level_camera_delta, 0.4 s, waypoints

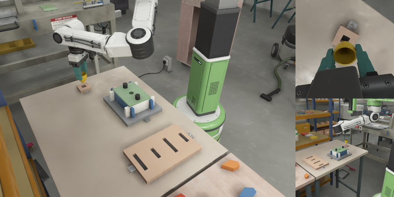R -315 593 961, 0 100 0, 26 0 97, 45. Base. Camera 681, 1 61 79, 100 -1 0

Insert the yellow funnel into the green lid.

R550423474500500500490
